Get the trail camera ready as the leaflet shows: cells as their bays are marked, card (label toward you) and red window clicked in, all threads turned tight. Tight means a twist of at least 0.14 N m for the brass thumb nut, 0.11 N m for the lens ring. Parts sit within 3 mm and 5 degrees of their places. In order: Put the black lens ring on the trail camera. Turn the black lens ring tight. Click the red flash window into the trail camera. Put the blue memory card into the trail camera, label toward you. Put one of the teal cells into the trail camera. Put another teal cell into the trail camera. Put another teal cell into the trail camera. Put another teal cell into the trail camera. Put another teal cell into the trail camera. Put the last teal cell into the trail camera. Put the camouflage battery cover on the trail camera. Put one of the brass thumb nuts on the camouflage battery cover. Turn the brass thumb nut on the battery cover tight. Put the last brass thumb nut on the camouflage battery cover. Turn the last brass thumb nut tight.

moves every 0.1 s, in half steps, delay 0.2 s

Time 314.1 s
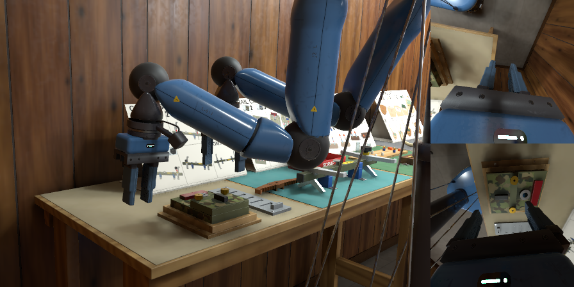C510 R505565522499600500423499564094e582529532 L462569461490599500426492433030e543539465

hold
hold
hold
hold
hold
hold
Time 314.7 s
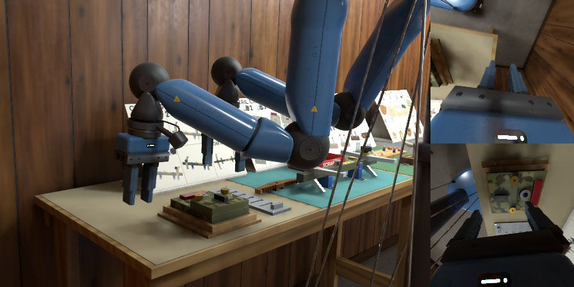C510 R505565522499600500423500564094e582529532 L462569461490599500426492433030e543539465

hold
hold
hold
hold
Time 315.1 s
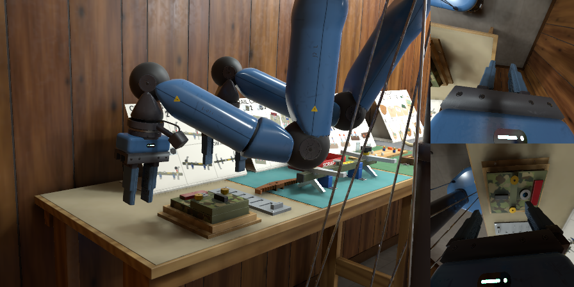C510 R505565522499600500423499564094e582529532 L462569461490599500426492433030e543539465

done
